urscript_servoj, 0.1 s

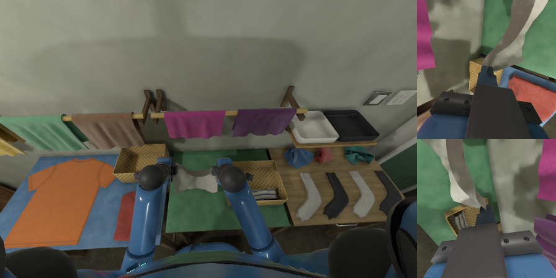R joints -30 -7 137 -14 -94 -63, 441 -70 1083, 61 7 -79, 79 -6 61, 2. L joints -14 -9 139 -5 -93 -82, 456 138 1083, 60 -7 -79, -79 6 -61, 2. Torso joints 785. Base. Head -3 52. Camera 105 -4 1704, 62 -3 -78, -5 -100 0
servoj([-0.5251, -0.1213, 2.3885, -0.2509, -1.6477, -1.1074]) # right
rq_move(250) # right
servoj([-0.2500, -0.1516, 2.4203, -0.0793, -1.6185, -1.4392]) # left
rq_move(248) # left
set_torso([0.785])
set_base([0.000, 0.000, 0.0000])
set_head([-0.0526, 0.8998])

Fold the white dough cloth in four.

servoj([-0.5509, -0.1229, 2.3839, -0.2871, -1.6690, -1.0040]) # right
rq_move(255) # right
servoj([-0.2588, -0.1093, 2.3728, -0.1070, -1.6285, -1.5181]) # left
rq_move(255) # left
